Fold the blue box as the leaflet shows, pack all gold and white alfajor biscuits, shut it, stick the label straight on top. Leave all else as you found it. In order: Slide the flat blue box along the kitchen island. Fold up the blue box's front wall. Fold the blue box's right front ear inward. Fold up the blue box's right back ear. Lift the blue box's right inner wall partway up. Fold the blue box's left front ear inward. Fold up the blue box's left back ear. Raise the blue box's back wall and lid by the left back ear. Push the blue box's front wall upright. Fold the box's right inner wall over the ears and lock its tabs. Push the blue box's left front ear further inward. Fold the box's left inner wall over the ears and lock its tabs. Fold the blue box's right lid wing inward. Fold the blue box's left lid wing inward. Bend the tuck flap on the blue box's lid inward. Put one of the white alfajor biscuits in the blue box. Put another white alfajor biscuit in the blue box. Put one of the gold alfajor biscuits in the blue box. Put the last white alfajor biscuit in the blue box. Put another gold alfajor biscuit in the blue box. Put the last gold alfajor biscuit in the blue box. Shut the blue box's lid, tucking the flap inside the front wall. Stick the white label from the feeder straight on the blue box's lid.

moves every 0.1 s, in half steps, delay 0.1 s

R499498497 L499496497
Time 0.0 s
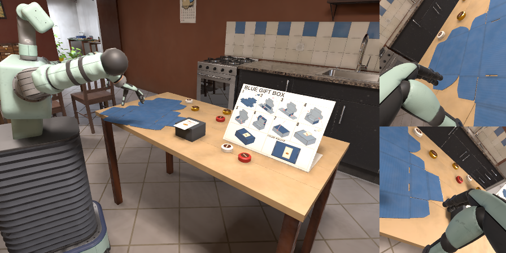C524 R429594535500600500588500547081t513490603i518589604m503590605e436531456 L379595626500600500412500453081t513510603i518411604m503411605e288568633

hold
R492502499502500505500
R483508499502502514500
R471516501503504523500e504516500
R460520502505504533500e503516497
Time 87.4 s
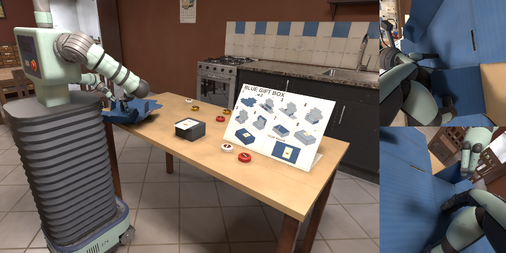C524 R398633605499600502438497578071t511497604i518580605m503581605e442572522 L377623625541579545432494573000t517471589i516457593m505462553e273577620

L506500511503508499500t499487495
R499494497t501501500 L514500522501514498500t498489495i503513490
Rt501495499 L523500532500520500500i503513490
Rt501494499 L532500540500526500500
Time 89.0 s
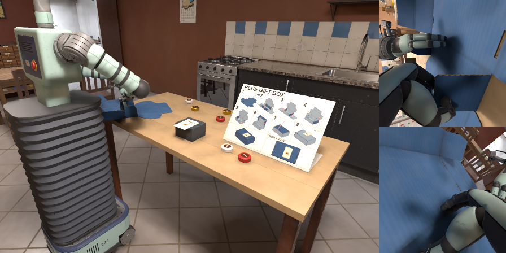C524 R398632605498600503438496578070t512498604i518580605m503581605e443572521 L397623644557579522473493596000t516469590i516458592m505463553e301568636

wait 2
R499460497t500506500i500494500m500494500 Li502510493
R502424496t500512500i500489500m500489500
R507420490500506500500t500512500i500488500m500488500
R513430481502512501500t500512500i500488500m500488500
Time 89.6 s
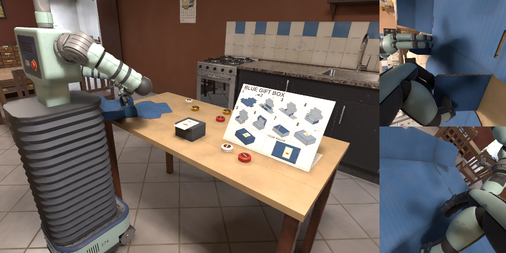C524 R398622605498600504438496579055t512505605i518573605m503574605e446569521 L397623644557579522473493596000t516469590i516458592m505463553e301568636

R523450468504520502500t500501500i500499500m500499500
R529472458503526503500t501508499i500495499m500498499
R533486455503530503500t500502500i500497500m500496500
R533490455504530502500t500504500i500496500m500495500
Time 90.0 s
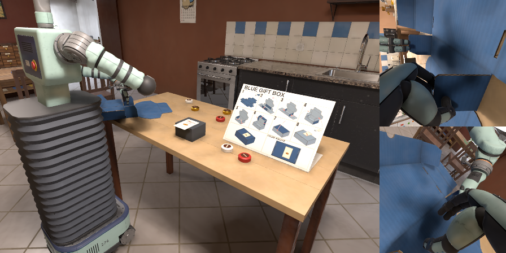C524 R404612598498600506453493588040t513513604i518565605m503568605e452566513 L397623644557579522473493596000t516469590i516458592m505463553e301568636

R533492455504530502500t499500500i500500501m500500501
R531498459504528502500t500509499i500495500m500499500 Lt502490494
R522520470502520501500t500501500i500499500m500499500
R512542483502512501500t501505499i500495499m500496499
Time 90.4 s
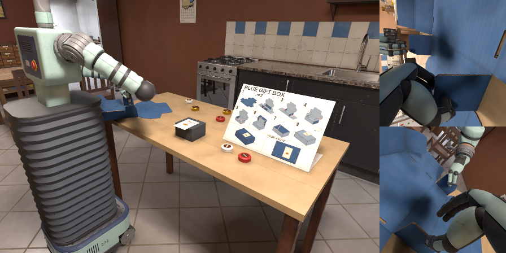C524 R411612589498600510473490596032t513518604i518561606m503564605e453568498 L397623644557579522473493596000t516469590i516458592m505463553e301568636

R503552493t500497501i500502500m500499500
R499548497
R498528499
R498508499t500499500
